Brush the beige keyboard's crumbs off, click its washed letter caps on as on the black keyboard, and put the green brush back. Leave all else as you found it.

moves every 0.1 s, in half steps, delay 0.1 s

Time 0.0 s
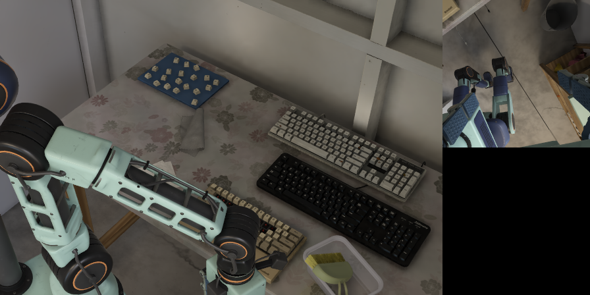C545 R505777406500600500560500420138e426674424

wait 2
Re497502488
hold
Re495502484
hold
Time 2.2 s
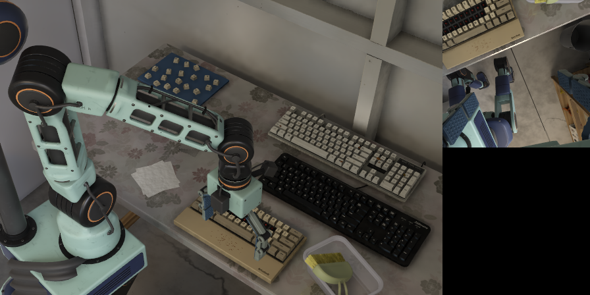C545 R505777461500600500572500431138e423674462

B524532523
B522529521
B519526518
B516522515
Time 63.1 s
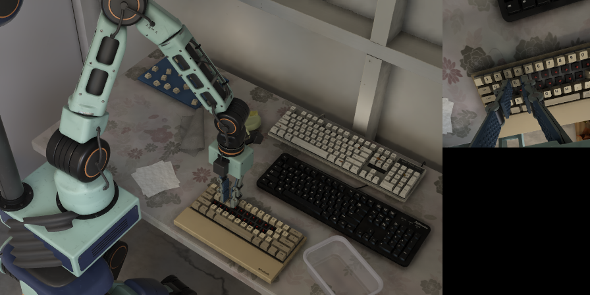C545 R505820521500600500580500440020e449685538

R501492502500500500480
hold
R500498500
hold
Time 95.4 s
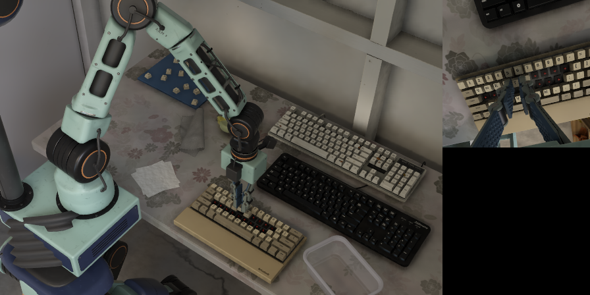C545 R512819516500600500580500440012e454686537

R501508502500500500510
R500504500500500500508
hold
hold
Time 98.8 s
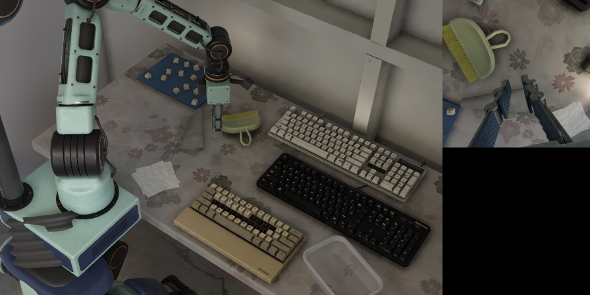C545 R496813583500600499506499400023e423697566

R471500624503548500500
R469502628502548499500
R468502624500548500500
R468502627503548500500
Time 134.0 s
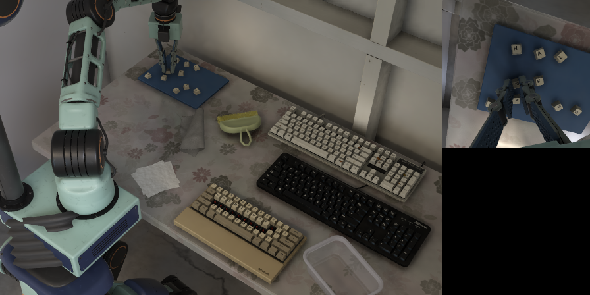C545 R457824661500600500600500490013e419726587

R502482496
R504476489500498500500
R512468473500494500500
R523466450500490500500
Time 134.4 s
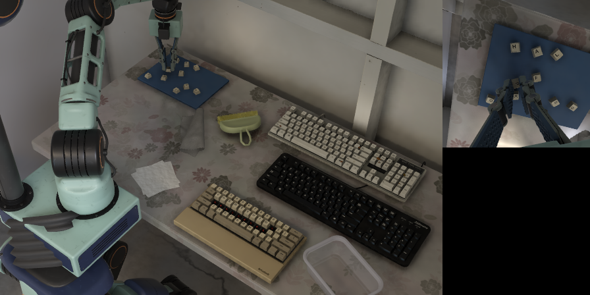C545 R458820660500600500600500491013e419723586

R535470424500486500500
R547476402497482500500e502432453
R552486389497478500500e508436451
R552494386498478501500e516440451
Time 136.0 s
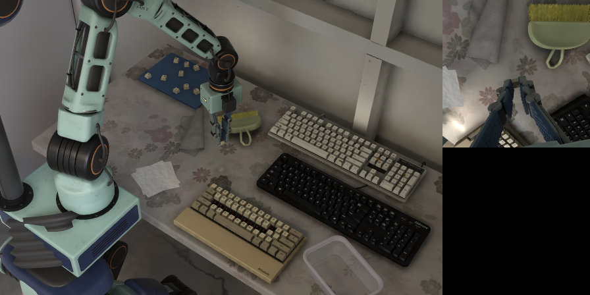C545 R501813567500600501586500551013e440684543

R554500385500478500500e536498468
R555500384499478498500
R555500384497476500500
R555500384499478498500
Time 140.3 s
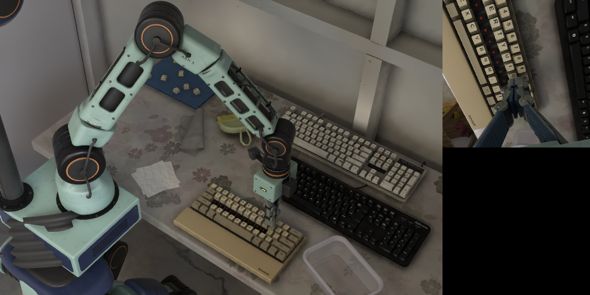C545 R530818504500600500564500577000e467688518

R465478596498542501500
R460488610498550501500
R457496620501554502500
R457498620501554502500
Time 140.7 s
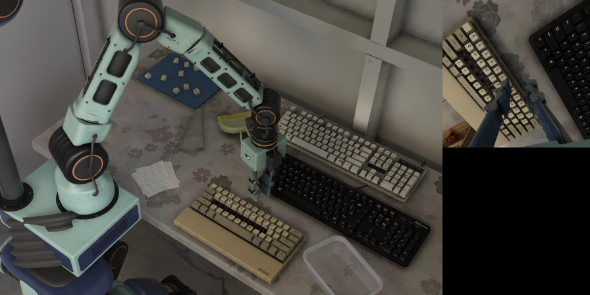C545 R523813524500600499584500554023e457684527

R456500618500554500500
R457502620500554500500
R458502617501554502500
R459500618501554502500
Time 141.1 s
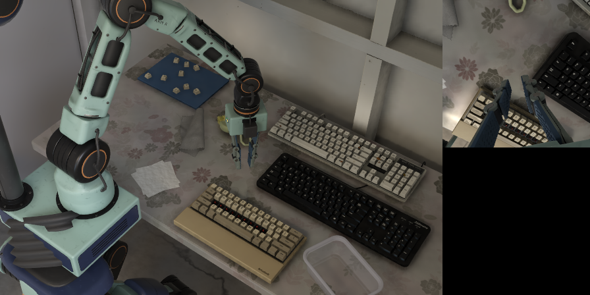C545 R514813550501600499599499516023e449684537

R457498620502554499500
R456500618502554499500e463520558
R458502617501554502500e463526560
R459502618501554502500
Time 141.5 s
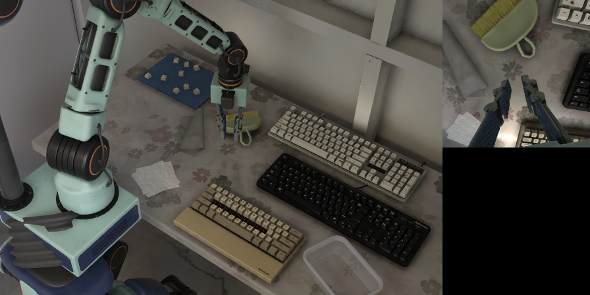C545 R504813577501600499597499476023e441688549

R459500618500552500500
R458500617502552499500
R458502617502554499500
R459500618503554500500
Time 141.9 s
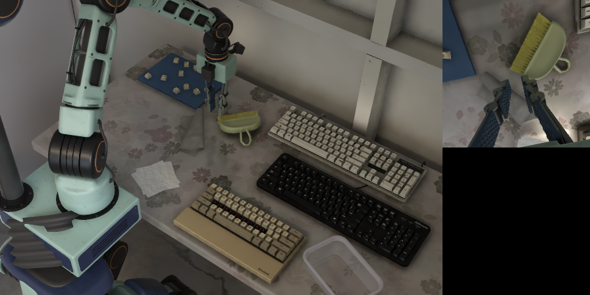C545 R495813603500600499579499439023e434695562

R457500620503554500500
R459500618500554500500e470560557
R457502620500554500500e474568559
R456504621502554499500e485572554
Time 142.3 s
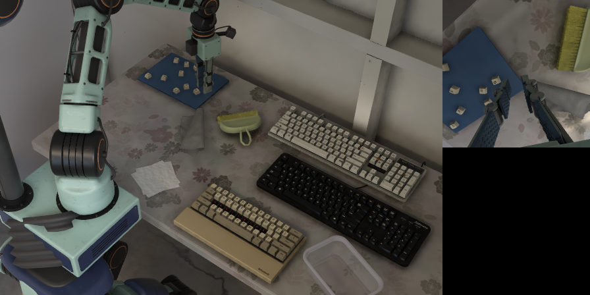C545 R486813629500600499549499413023e427707575

R459510616503550500500e496576548
R462518613503544500500
R468528601503536500500
R475530584503526500500
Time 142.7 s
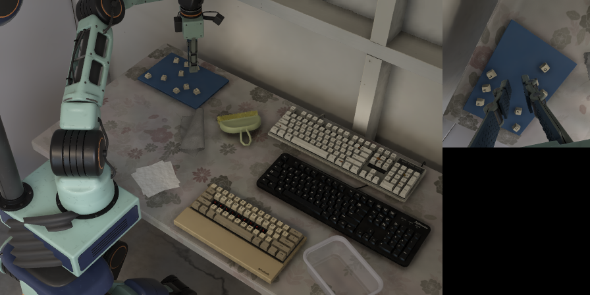C545 R476815656500600499513499401023e426725587

R482526559503516500500
R489518536503508500500
R498508517503504500500
hold
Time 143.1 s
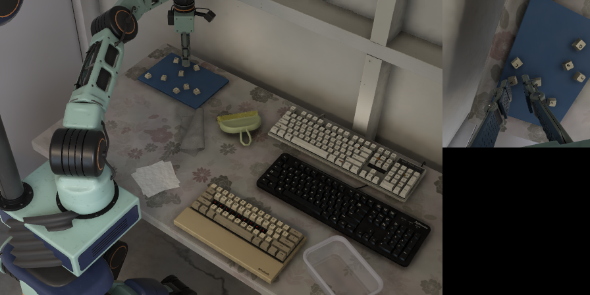C545 R471820668500600499500499400023e432740592

hold
hold
hold
hold
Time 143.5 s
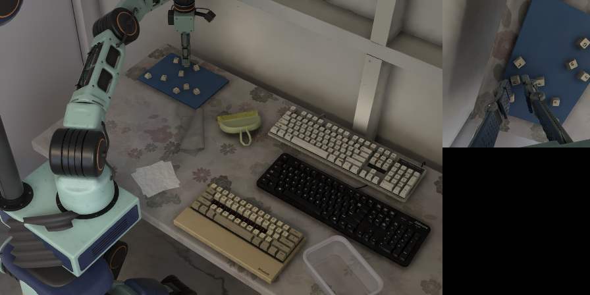C545 R471821670500600500499500400023e432741592

R501502502
R501506502
R501510502
R501512502500498500500
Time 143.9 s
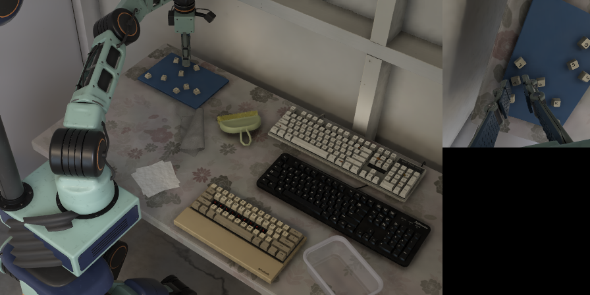C545 R472822670500600500499500400023e432741592

R501510502
R500508500
R500504500
hold
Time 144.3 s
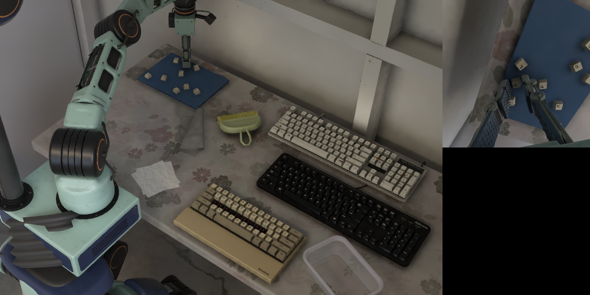C545 R472823670500600500500500400023e433743592

R500500500500500500477
hold
R500500500
hold
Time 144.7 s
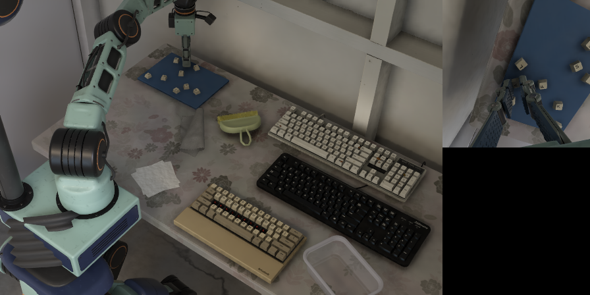C545 R472824670500600500500500400014e433743592

hold
hold
hold
hold
R500496500
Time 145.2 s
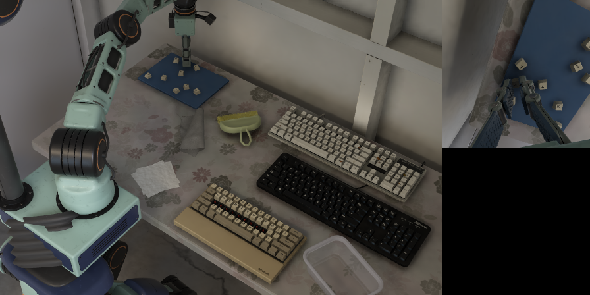C545 R472824670500600500500500400013e433743592

R500490500
R500482497
R502474489500502500500
R506468468500504500500
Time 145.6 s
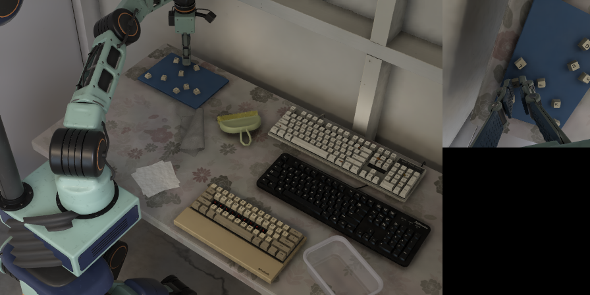C545 R472821670500600500500500400013e433742592

R510466443500508500500
R512470416500512500500
R515478394499514498500e450410460
R518488377497516500500e456418455
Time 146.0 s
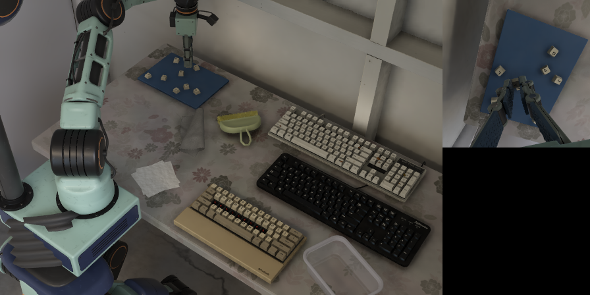C545 R474814655500600501493501400013e425725587

R520494370497518500500e471426454
R521498372497518500500e481434454
R520500370496516501500e488442454
R521500372497516500500e495448454
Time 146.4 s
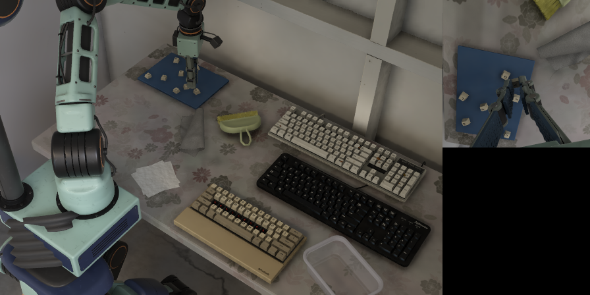C545 R478813627500600501480501402013e418707576

R522500373497518500500e501452454
R523500370497518500500e506456455
R522500373497516500500e509460456
R523500370497516500500e514464455
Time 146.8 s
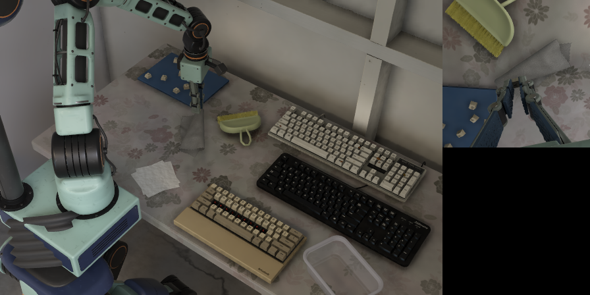C545 R483813599500600501468501405013e418695565

R522500369497518500500e516466455
R523500370498518501500e521468454
R523500370498518501500
R523500370497518500500
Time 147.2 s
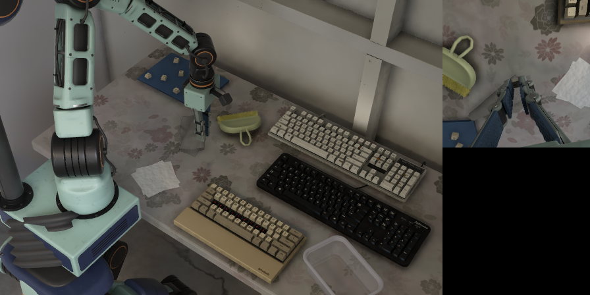C545 R487813570500600501456501410013e421687554

R521500374497516500500
R522506373497516500500
R522512376497514500500
R520516390497512500500
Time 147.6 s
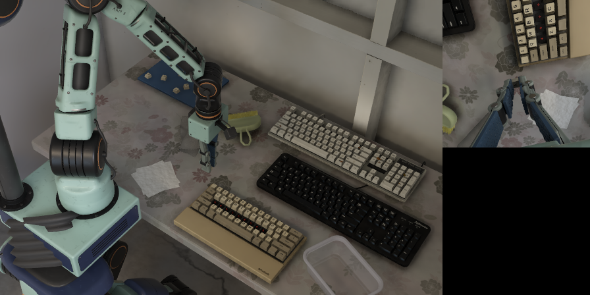C545 R492814542500600501445501417013e428682544

R518518407497510500500
R514516435
R509514458499502498500
R506508481500502500500
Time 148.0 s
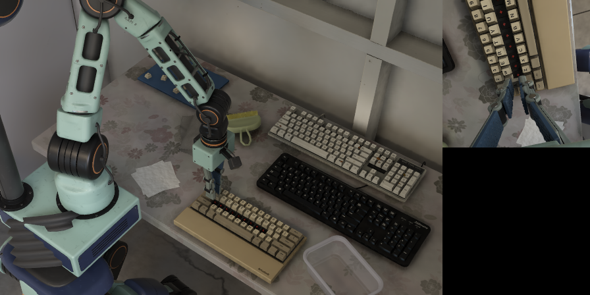C545 R495817524500600500440500420013e437682540

hold
hold
R498498501
hold
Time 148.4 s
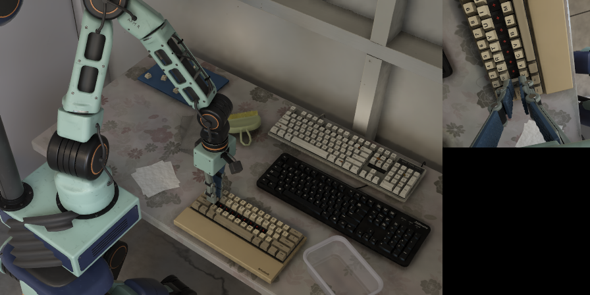C545 R495818523500600500440500420013e439682539

R500500500
R503502500
R503504500
R503508500
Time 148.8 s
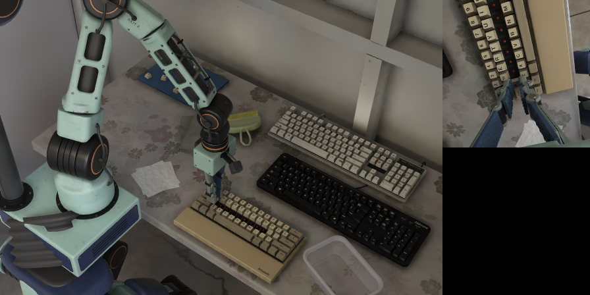C545 R495818523500600500439500420013e439682539

R503510500
R502508499
R500506500500500500510
R498504501500500500507
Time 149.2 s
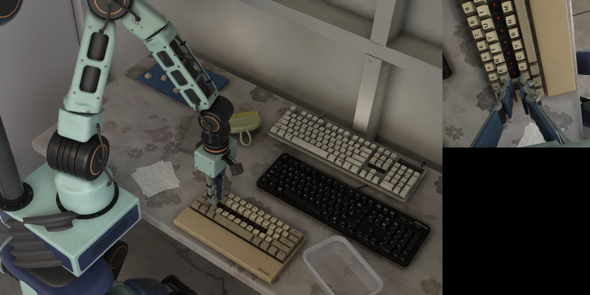C545 R496820523500600500440500420013e441683540

hold
hold
R500500500
R500496500
R499492498500500500480
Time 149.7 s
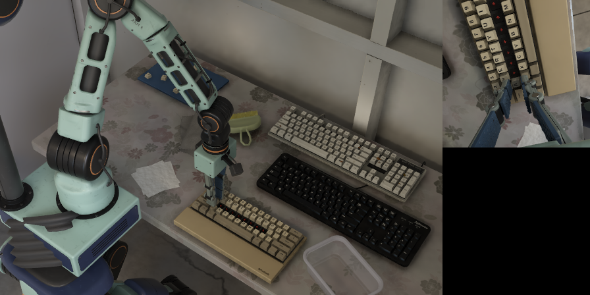C545 R495820523500600500440500420020e441683541

hold
hold
R500500500
hold
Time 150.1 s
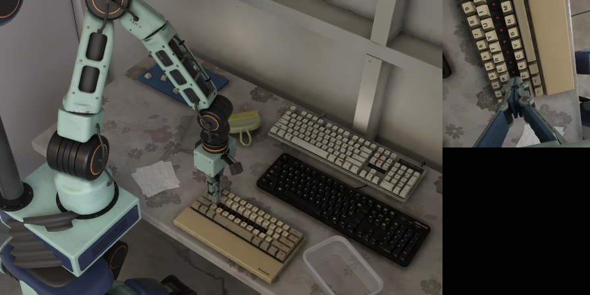C545 R495819523500600500440500420000e440683540

R500508500
R500516500
R500518500
R500516500
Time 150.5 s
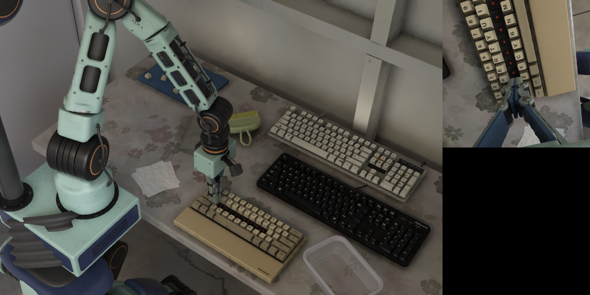C545 R495821523500600500439500420000e442683541

R498516501
hold
R498516501
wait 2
R498510501e503506510
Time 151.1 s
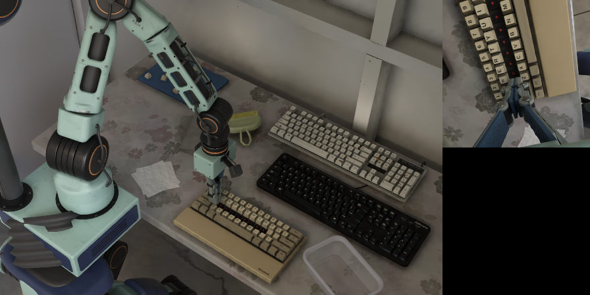C545 R495821523500600500439500420000e442684541

R500502503
R497488512500498500500
R495472526500494500517
R490464550500488500500
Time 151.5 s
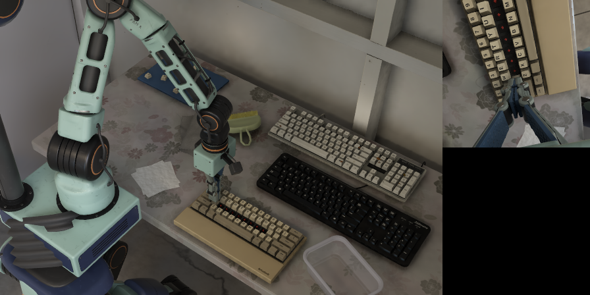C545 R495819524500600500441500420000e440683541

R485468576500482500500
R480480600500476500500
R476490615500472500500
R474496622500470500500
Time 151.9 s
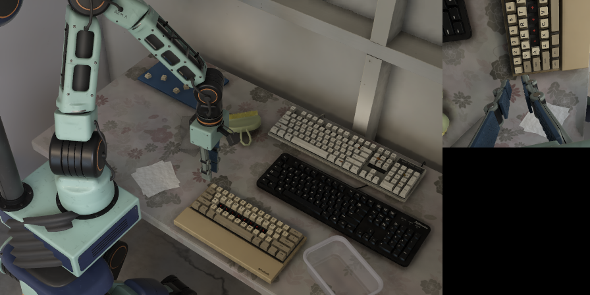C545 R491813543500600500453500411023e430681541

R475498624500470500500e471518542
R475500624501472502500e475522546
R475502624503472500500
R475500624503470500500
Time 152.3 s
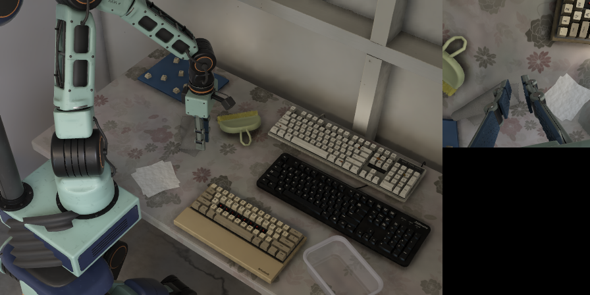C545 R486813570500600499474499403023e423685550

R476500621501470502500
R477500622503470500500
R476502625503470500500
R476500625503470500500
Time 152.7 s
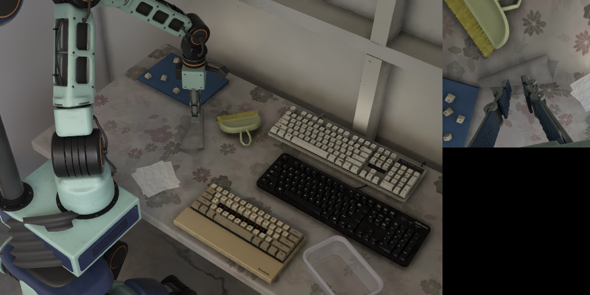C545 R481813597500600499497499400023e420691559

R476504625503472500500e493546550
R477510620503474500500
R477518620503476500500
R482526603503482500500
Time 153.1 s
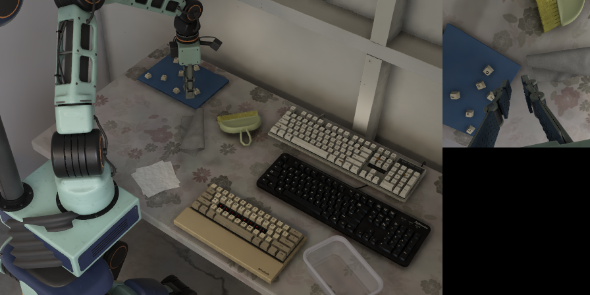C545 R475814625500600499518499402023e418701571

R486530585502488499500
R490526560502492499500
R495518536503494500500
R499508516
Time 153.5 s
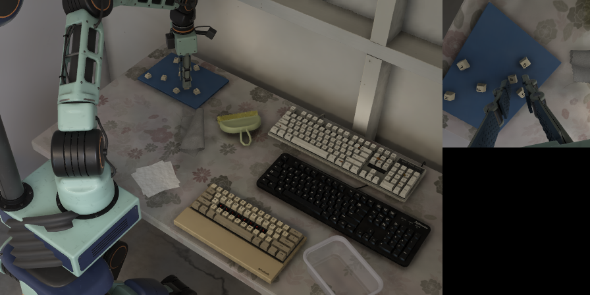C545 R472820641500600499527499404023e420713580

hold
hold
hold
hold
